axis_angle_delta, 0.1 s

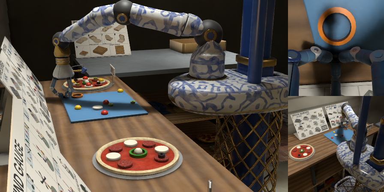R 596 -316 15, 0 0 -100, 57 82 0, 14, tips 0 -16 132, 12 7 132, -13 7 132. Base. Camera 743 1281 459, -30 -91 -27, -95 31 -1

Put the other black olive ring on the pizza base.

position: 0.0 0.0 0.9; gripper: 0.0; thumb: 0.0 0.2 -0.1; index: -0.4 -0.2 -0.3; middle: 0.5 -0.2 -0.3
